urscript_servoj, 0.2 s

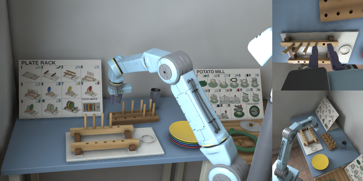R joints -2 33 -15 81 -13 64 2, 656 -91 1019, 19 -11 -98, -51 -86 0, 24. Torso joints 467. Camera -153 886 1638, 52 -75 -40, -80 -59 6
servoj([-0.0338, 0.5806, -0.2552, 1.4094, -0.2323, 1.1243, 0.0284])
rq_move(172)
set_torso([0.467])

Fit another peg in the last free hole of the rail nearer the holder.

servoj([0.0740, 0.6704, -0.2374, 1.2525, -0.2353, 1.2354, -0.0981])
